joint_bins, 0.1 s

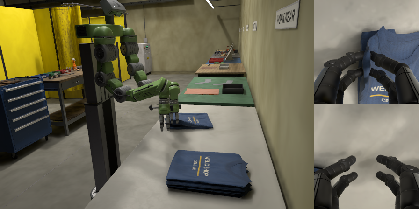R joints 17 -12 57 66 124 143 6, 475 -315 927, 0 0 -100, -20 98 0, 38, tips 18 -27 147, 18 27 147, -18 27 146, -18 -27 147. L joints -35 22 11 68 120 139 84, 473 -42 861, -4 17 -98, -24 96 17, 2, tips 19 9 145, 18 -9 144, -18 -11 145, -18 10 144. Torso joints 778. Base. Camera 798 -1582 1448, -27 92 -28, 96 26 -5

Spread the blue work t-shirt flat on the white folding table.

128 128 128 128 128 128 128 77 128 128 128 128 128 128 128 128 128 128 128 128 128 128 128 128 128 129 127 0 128 128 128 128 128 128 128 128 128 128 128 128 128 128 128 128
